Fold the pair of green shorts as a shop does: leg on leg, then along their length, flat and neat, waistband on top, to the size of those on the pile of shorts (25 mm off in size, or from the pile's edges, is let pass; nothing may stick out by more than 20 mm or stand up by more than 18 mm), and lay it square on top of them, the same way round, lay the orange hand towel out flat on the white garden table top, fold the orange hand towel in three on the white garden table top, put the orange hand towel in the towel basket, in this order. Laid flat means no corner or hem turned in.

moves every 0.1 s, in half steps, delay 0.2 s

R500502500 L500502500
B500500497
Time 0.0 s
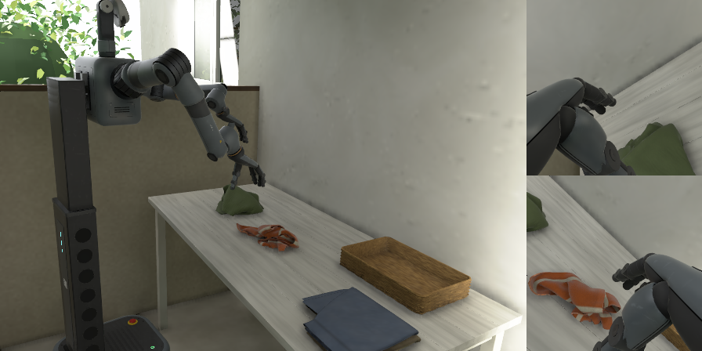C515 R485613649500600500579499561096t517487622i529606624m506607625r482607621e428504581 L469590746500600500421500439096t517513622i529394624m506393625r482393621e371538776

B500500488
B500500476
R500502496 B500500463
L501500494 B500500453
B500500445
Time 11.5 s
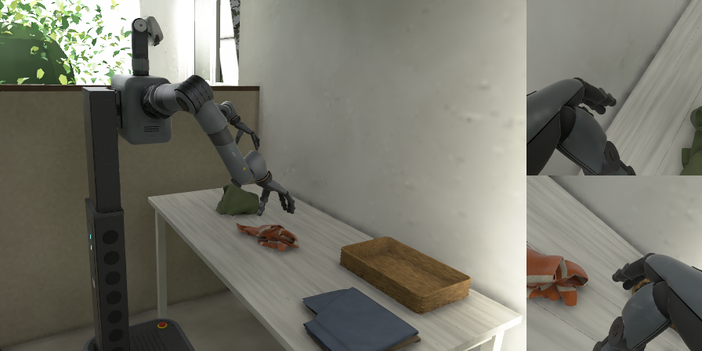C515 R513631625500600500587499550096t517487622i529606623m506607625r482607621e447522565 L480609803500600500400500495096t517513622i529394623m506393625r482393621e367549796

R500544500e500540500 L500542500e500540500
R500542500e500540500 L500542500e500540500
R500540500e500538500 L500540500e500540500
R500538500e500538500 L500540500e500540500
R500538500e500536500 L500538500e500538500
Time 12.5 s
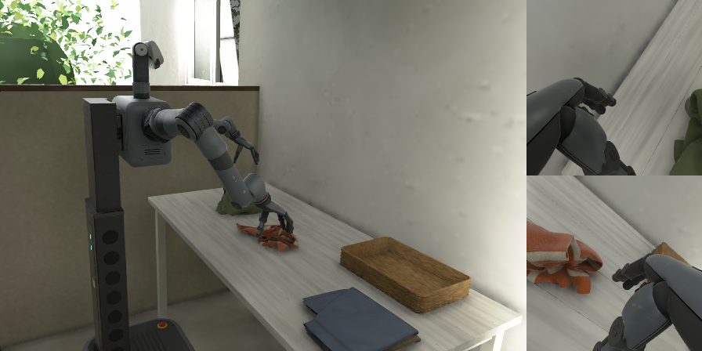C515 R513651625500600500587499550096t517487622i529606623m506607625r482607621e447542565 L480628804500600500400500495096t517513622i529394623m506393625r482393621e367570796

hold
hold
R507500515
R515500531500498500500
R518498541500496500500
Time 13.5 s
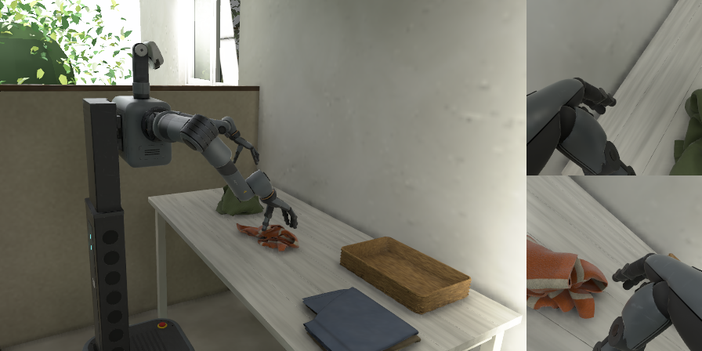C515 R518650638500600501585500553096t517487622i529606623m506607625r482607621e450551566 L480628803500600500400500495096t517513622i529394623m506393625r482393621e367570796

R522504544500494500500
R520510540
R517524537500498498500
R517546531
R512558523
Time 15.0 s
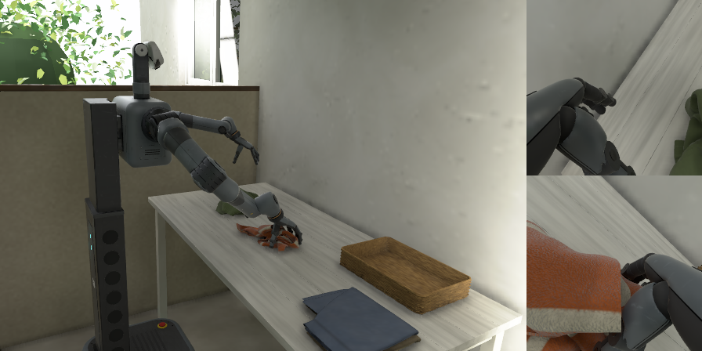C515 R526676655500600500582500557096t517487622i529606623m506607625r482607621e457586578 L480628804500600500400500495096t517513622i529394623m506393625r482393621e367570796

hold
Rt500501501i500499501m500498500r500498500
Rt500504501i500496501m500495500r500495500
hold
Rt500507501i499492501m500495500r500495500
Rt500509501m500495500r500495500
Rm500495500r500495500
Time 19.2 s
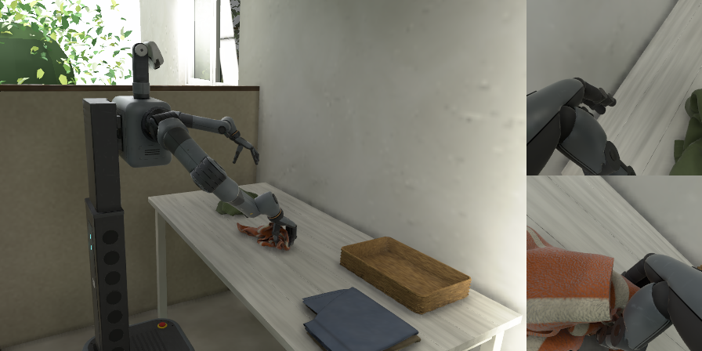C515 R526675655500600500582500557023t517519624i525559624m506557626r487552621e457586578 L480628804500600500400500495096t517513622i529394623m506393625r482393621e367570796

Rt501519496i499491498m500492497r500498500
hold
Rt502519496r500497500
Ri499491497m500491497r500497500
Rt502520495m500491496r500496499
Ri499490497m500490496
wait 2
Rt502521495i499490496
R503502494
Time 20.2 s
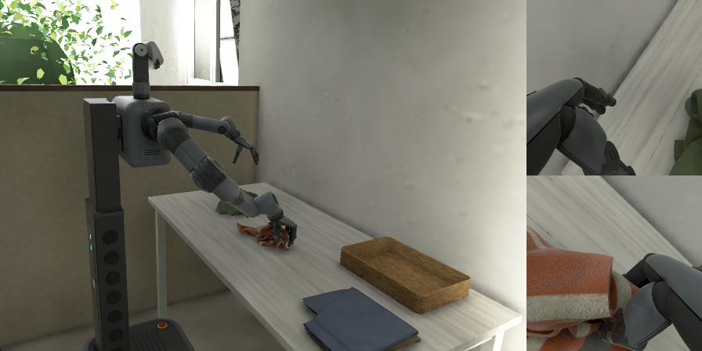C515 R526675655500600500582500557015t516523624i524555625m506556626r487550622e457586578 L480628804500600500400500495096t517513622i529394623m506393625r482393621e367570796

R508498481m500490496
R513494469500502500500
R515492462
R514492458502502500500t502522495
R516496456502502500500
R518500454500504500500
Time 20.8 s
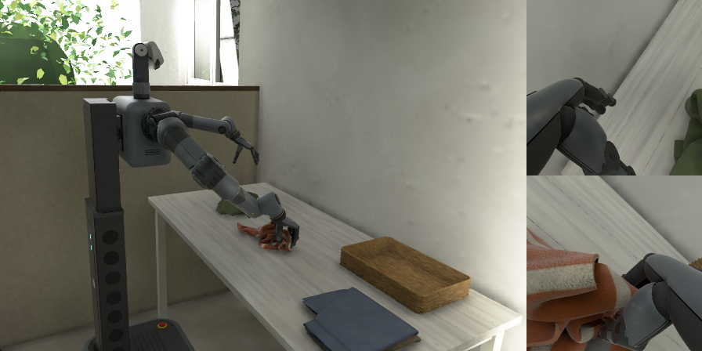C515 R528674649500600500583500556015t516523624i524555624m506555626r487550622e456583576 L480628804500600500400500495096t517513622i529394623m506393625r482393621e367570796

R518500452i499490497
R516500452500502500500
R517502448500504500500
R517502448500504500500t502523494i499490496m500490495
R517502446500504500500
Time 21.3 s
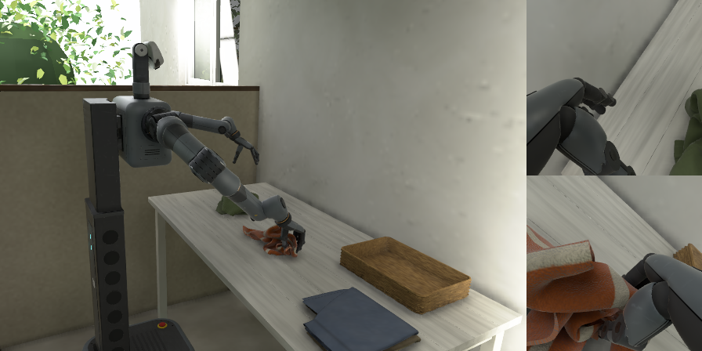C515 R533673636500600500584500554015t516523624i524554625m506555627r487550622e456577573 L480628804500600500400500495096t517513622i529394623m506393625r482393621e367570796

R517500448
R517500448500504500500
R517502450
R517504450500502500500
R520502452500504500500
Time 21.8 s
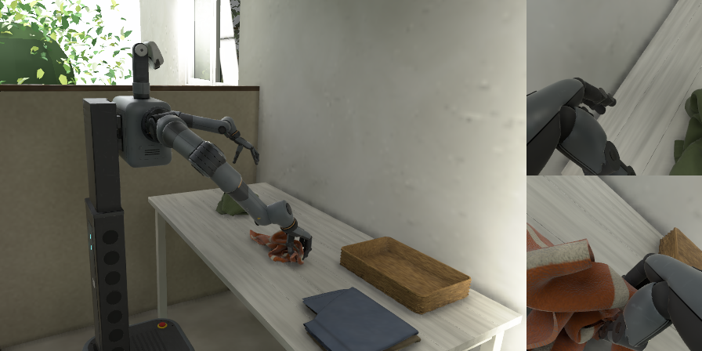C515 R538673622500600501586500551014t515523624i524554625m506555627r487550622e456572571 L480628804500600500400500495096t517513622i529394623m506393625r482393621e367570796

R518502454
R518504454
R518506458500502500500
R516508460500504500500
R515510462
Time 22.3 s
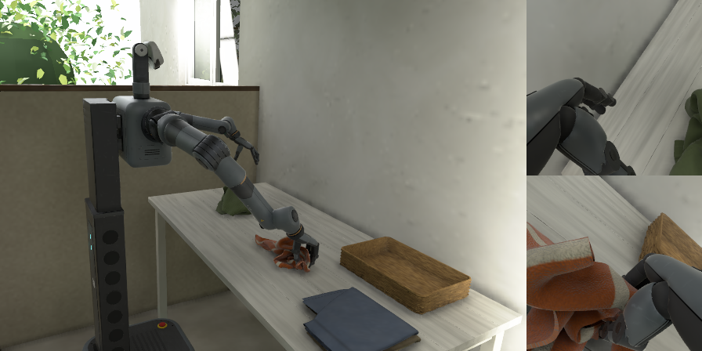C515 R543674609500600501587500550014t515523624i524554625m506555627r487550622e460566573 L480628803500600500400500495096t517513622i529394623m506393625r482393621e367570796

R513508469
R509504485
R502504496498502500500
hold
hold
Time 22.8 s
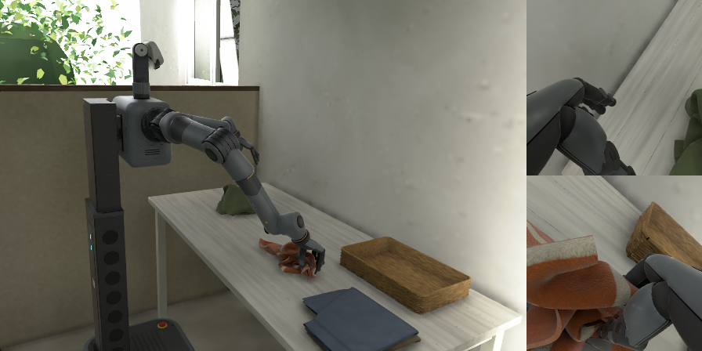C515 R547675601500600501588500548014t515523624i524554625m506555627r487550622e466562578 L480628804500600500400500495096t517513622i529394623m506393625r482393621e367570796

hold
R500504498 L500502500
hold
R500506496
hold
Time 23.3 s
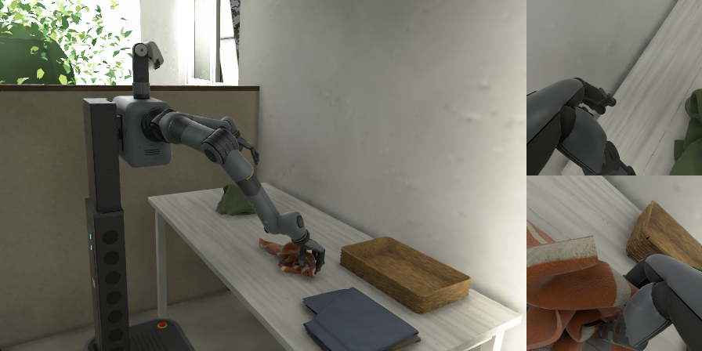C515 R546675601500600500588500548014t515523624i524554625m506555627r487550622e465563578 L480628804500600500400500495096t517513622i529394623m506393625r482393621e367570796

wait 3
Rt503522495i499491497m500491496r500498500
Rt503510498i500504500m500504499r499510502
Rt502490500i502526502m500524500r498526502
Rt502477500i504538500m500536499r497537500
Rt501474499i503534498m500530498
Rt500482499m500518498r499515498
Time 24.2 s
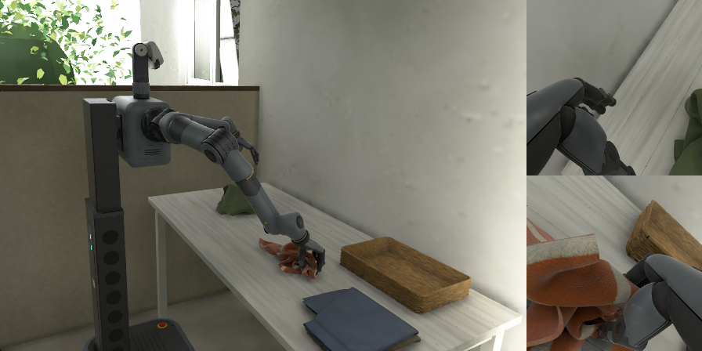C515 R546675600500600500588500548023t516523624i525562626m506562627r486560624e465563578 L480628804500600500400500495096t517513622i529394623m506393625r482393621e367570796

Rt500494499i501506499m500508498r499510498
Rm500503499
Rm500501500
hold
hold
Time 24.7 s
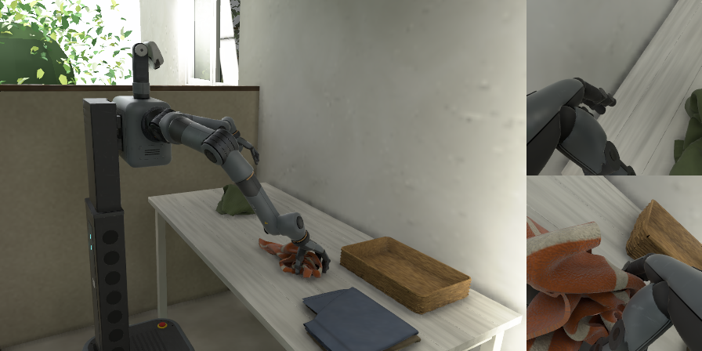C515 R546675600500600500588500547079t517499624i528595624m506594624r483592622e465563578 L480628804500600500400500495096t517513622i529394623m506393625r482393621e367570796

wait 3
R500500502
hold
hold
R498498500
R498484498
R500468498
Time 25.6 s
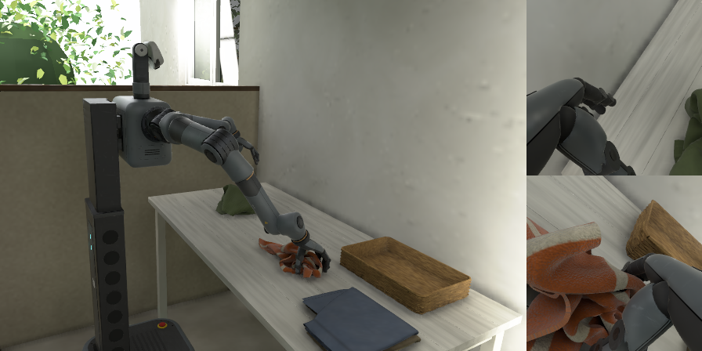C515 R546675601500600500588500547078t517499624i528594625m506594625r483594621e465563578 L480628804500600500400500495096t517513622i529394623m506393625r482393621e367570796

R502456500500498500500
R502450500
R502446498
R500446498
R498448498
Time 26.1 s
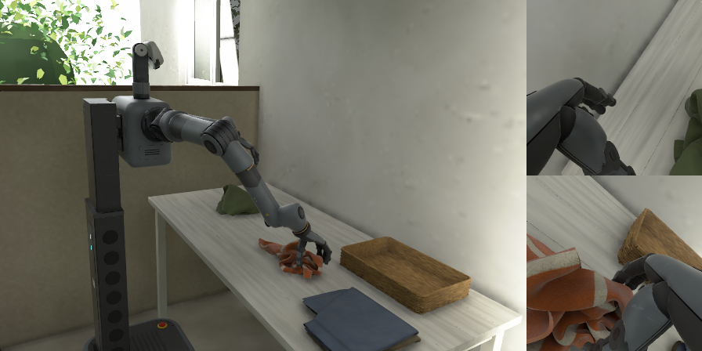C515 R547666600500600500588500548078t517499624i528594625m506594625r483594621e465554577 L480628804500600500400500495096t517513622i529394623m506393625r482393621e367570796

R498452498
R500456498502500500500
R500464500e487480493
R500480500e489492493
R500496498
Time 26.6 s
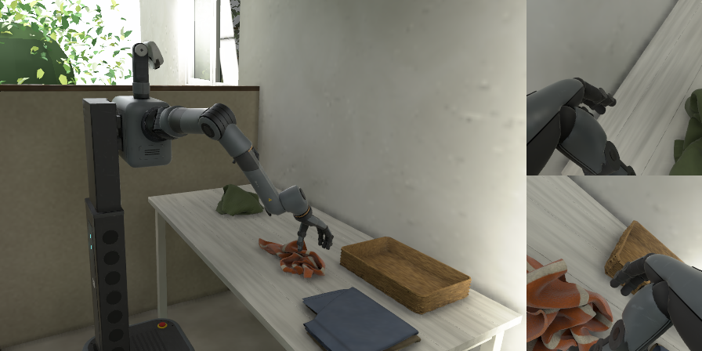C515 R547651600500600500588500548078t517499624i528594625m506594625r483594621e463542577 L480628804500600500400500495096t517513622i529394623m506393625r482393621e367570796

hold
hold
hold
hold
hold
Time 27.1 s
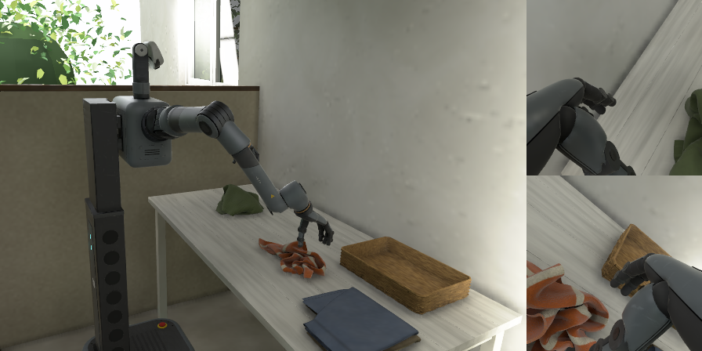C515 R547648599500600501587500548078t517499624i528594625m506594625r483594621e461541576 L480628803500600500400500495096t517513622i529394623m506393625r482393621e367570796

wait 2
R494490523500498500500 L504510496500506500500t500498501i500502501m500503500r500503500
R486480545500496500500 L507518491500510500500t500492502i499508501m500508500r501508500
R481474558500494500500e487486493 L511524489500510500500t500489501i499511501m500512500r501512500
R480474562500494500500e489488495 L511526489500510500500t500489501i499512500m500512500r501512500
R480474562500494500500e494484501 L511526489500512500500t500488500i499511500m500512500r501512500
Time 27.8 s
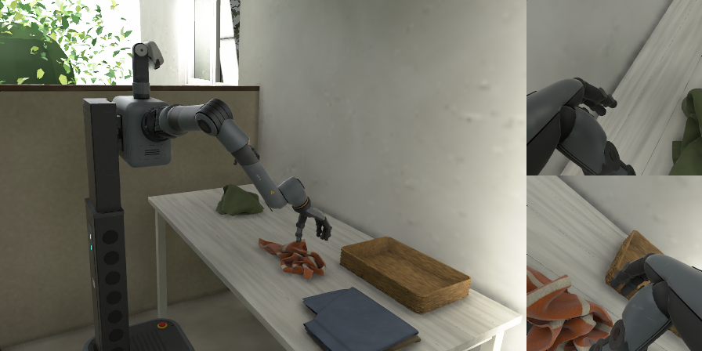C515 R545645606500600500587500550078t517499624i528594625m506594625r483594621e460540575 L481630802500600500400500500092t517508623i528400625m506398625r483399621e368571796

R480472566500494500500e498484504 L509528489500512500500t500488500i499512500m500512500r501512500
R476474571500494502500e501482506 L509530487500512500500t500488500i499511500m500512500r501511500
R473476571500492502500e503484508 L509530489500514500500t500496500i500503500m500501500r501506500
R471476575502492502500 L511532489500514500500t500484499i499509500m500504500r500504500
R469476575500492502500 L509534489500514500500t500498500i500502500
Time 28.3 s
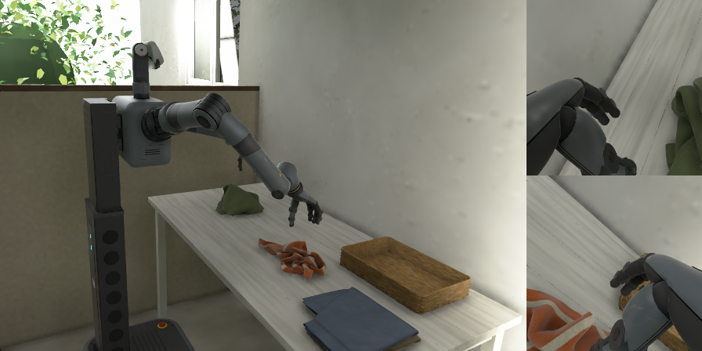C515 R539637624500600500583500555078t517499624i528594625m506594625r483594621e459536575 L484638799500600500401500511056t517490624i527418625m506417625r484417621e372575795

R467480575500492502500 L509536487500514498500t500491499i499507499m500505499
R467482573500492500500 L507538489500514498500t500504500i500498500m500502500
R467486573502488502500 L507538491500514500500
R470488569502486502500 L507536491500514500500
R480494542500490502500 L507536491500514500500
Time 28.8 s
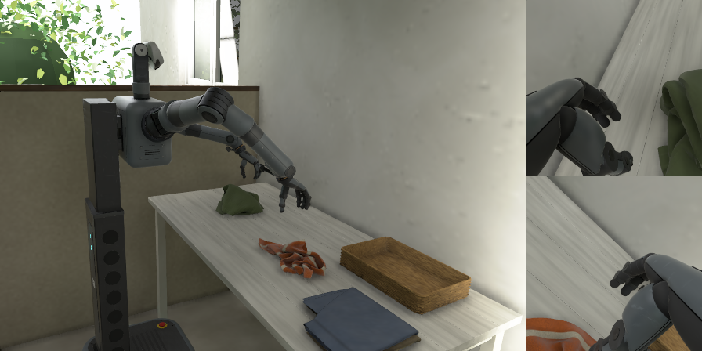C515 R530631644500600500579500562078t517499624i528594625m506594625r483594621e461531579 L487647796500600500403500525046t517483623i526422625m506420624r484420621e377579792

L507536491500514500500
R498502500 L503522494
hold
L498500498500500500500
R498502500 L498502500
